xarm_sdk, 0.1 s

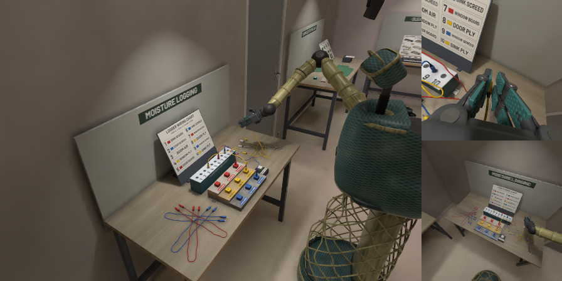R 833 -251 242, 82 5 -58, 6 -100 0, 12. Base. Camera 300 1427 1166, 37 -77 -52, -91 -40 -5
arm.set_servo_cartesian([832.5, -251.4, 242.0, -180.0, -54.8, 3.6])
arm.set_gripper_position(88)
base.move(0.0, 0.0, 0.0)

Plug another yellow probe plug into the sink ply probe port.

arm.set_servo_cartesian([818.8, -199.5, 247.7, -180.2, -49.0, 5.8])
arm.set_gripper_position(1)
